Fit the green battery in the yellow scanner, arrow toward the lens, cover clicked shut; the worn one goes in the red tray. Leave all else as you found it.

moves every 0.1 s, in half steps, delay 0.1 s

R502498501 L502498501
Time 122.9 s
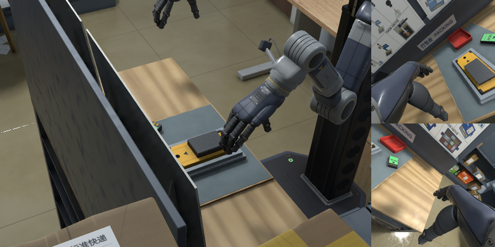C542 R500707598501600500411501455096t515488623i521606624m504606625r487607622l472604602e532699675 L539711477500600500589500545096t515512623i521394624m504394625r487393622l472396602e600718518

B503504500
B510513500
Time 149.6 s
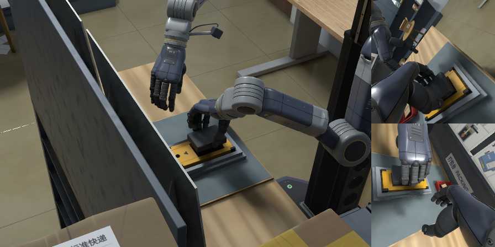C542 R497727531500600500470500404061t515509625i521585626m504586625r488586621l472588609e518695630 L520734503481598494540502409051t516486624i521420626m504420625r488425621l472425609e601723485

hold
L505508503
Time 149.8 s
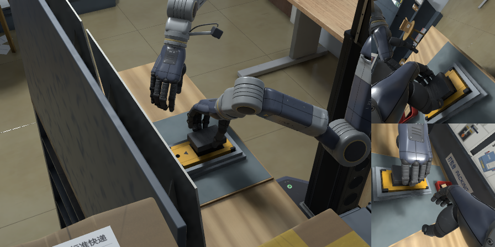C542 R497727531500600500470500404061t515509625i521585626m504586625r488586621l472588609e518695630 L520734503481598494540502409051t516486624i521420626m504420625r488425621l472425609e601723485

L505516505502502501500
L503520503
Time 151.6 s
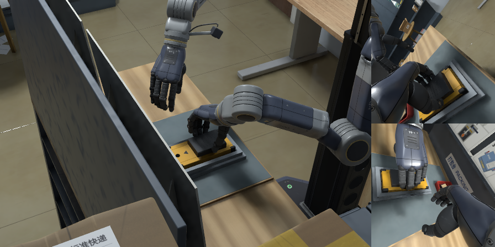C542 R497727531500600500470500404061t515509625i521585626m504586625r488586621l472588609e518695630 L520738504481598495540503408051t516486624i521420626m505420626r488425621l472425609e603724487

L502502499t501469493i499517497m500510498
L502504499t500489499i500506500m500503500r500501500
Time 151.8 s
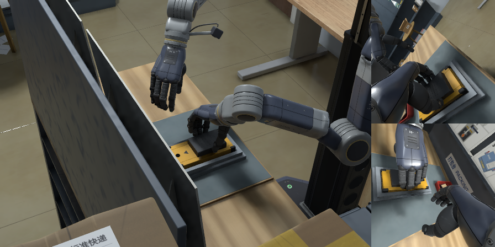C542 R497727531500600500470500404061t515509625i521585626m504586625r488586621l472588609e518695630 L520739504481598495540503408051t516486624i521420626m505420626r488425621l472425609e604724487

Lt500501500i500499500m500499500r500499500l500499500
Lt500502500i500498500m500498500r500497500l500497500
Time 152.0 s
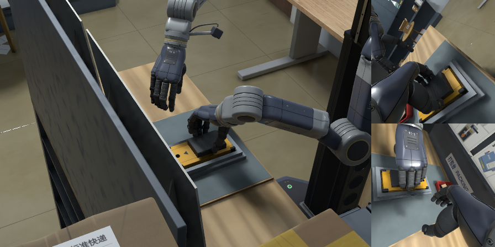C542 R497727531500600499470500404061t515509625i521585626m504586625r488586621l472588609e518695630 L520739504481598495540503408053t516487624i521419626m504419626r488425621l472425609e604724488

Lt500503500i500497500m500497500r500496500l500496500
L502494499t500504500i500496500m500496500r500495500l500495500
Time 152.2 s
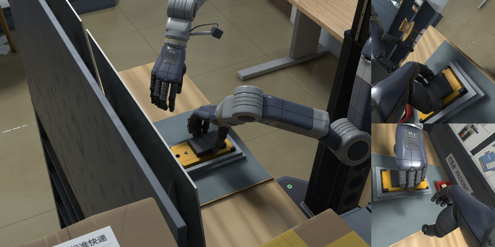C542 R497727531500600500470500404061t515509625i521585626m504586625r488586621l472588609e518695630 L520739504481598495540503408057t516489624i521417626m504417626r487422621l472422609e604724488

L502482501t500512500i500489500m500489500r500487500l500485499
L502468499t499515500i500485500m500485500r500483500l500482497
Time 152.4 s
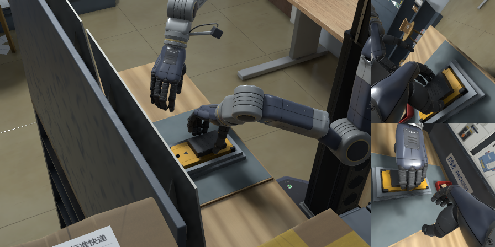C542 R497727531500600500470500404061t515509625i521585626m504586625r488586621l472588609e518695630 L520737504481598495540503408064t516493624i521413626m504414626r487418622l472417610e603724487

L506448492t499511500i500490500m500490500r500485500
L510432483i500497499m500496499
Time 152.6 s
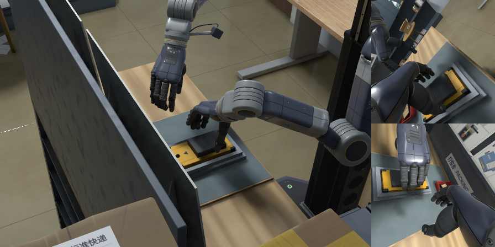C542 R497727531500600500470500404061t515509625i521585626m504586625r488586621l472588609e518695630 L520732503481598495540503408085t515503624i521403626m504404626r487406622l472405607e601723485

L517434464l500498499
L524444450t500499500
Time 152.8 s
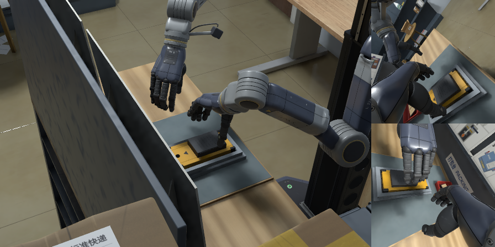C542 R497727531500600499470500404061t515509625i521585626m504586625r488586621l472588609e518695630 L522724499481598495540503408085t515504624i521404625m504404625r487403622l472403606e598721482

L521460457
L515474471
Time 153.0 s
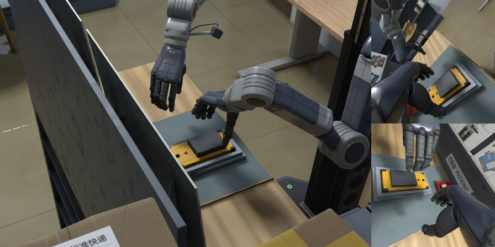C542 R497727530500600500470500404061t515509625i521585626m504586625r488586621l472588609e518695630 L524720494480598495540503408084t515503624i521404625m504404625r487403622l473404607e598720479

L507488486
L503496495
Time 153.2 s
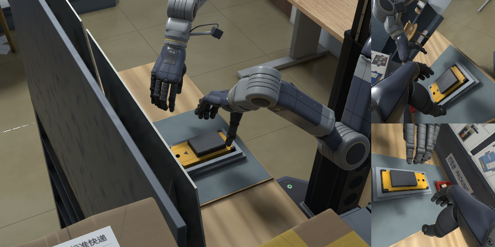C542 R497727530500600500470500404061t515509625i521585626m504586625r488586621l472588609e518695630 L525718492481598495540503408084t515503624i521404625m504404625r487403622l473404607e597719478

hold
hold
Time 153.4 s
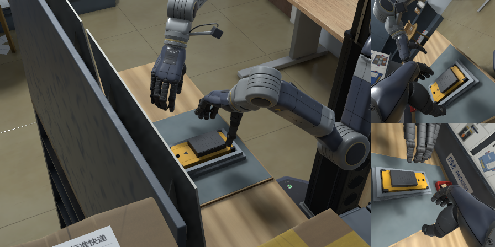C542 R497727531500600500470500404061t515509625i521585626m504586625r488586621l472588609e518695630 L525718492481598495540503408084t515503624i521404625m504404625r487403622l473404607e597719478

hold
hold
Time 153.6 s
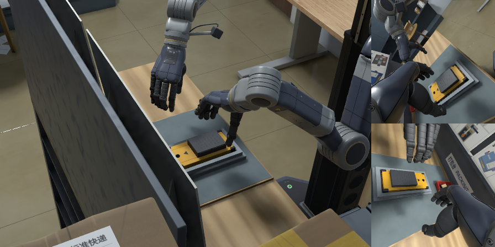C542 R497727531500600500470500404061t515509625i521585626m504586625r488586621l472588609e518695630 L525718492481598495540503408084t515503624i521404625m504404625r487403622l473404607e597719478

hold
hold
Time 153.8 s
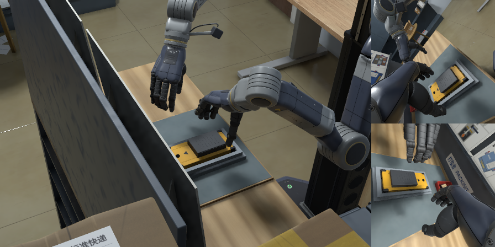C542 R497727531500600500470500404061t515509625i521585626m504586625r488586621l472588609e518695630 L525718492481598495540503408084t515503624i521404625m504404625r487403622l473404607e597719478

hold
hold
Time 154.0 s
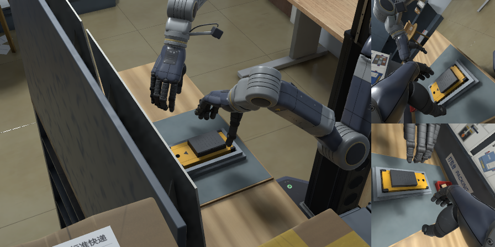C542 R497727531500600500470500404061t515509625i521585626m504586625r488586621l472588609e518695630 L525718492481598495540503408084t515503624i521404625m504404625r487403622l473404607e597719478

done
